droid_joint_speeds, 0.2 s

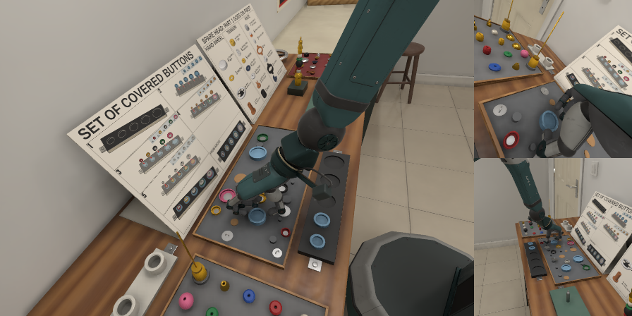R joints -45 57 102 -18 6, 460 427 19, -3 7 -100, 77 64 2, 28, tips 17 17 107, 16 77 108, 6 44 74. Torso joints 725. Camera 253 643 474, 55 -49 -68, -74 -67 -12

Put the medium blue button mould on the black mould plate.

[0.00, 0.10, -0.05, -0.05, 0.00, 0.71, 0.000, 0.000, 0.000, 0.000, 0.000, 0.000, 0.000, 0.000, 0.000, 0.000]
